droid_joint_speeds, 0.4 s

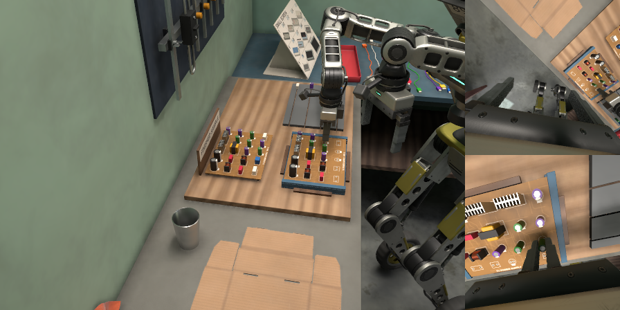R joints 104 43 -111 111 -84 76 -84, 412 -164 70, 0 0 -100, -51 -86 0, 13. L joints 134 27 -119 70 -52 98 -144, 490 191 326, 0 0 -100, 0 -100 0, 110. Torso joints 342. Base. Camera 1054 882 905, -23 -76 -60, -95 32 -3

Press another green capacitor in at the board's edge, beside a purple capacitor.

[-0.10, -0.02, -0.04, -0.03, -0.09, -0.08, 0.00, 1.00, -0.01, -0.01, 0.00, -0.03, 0.00, 0.00, -0.01, 0.00, 0.000, 0.000, 0.000, 0.000]
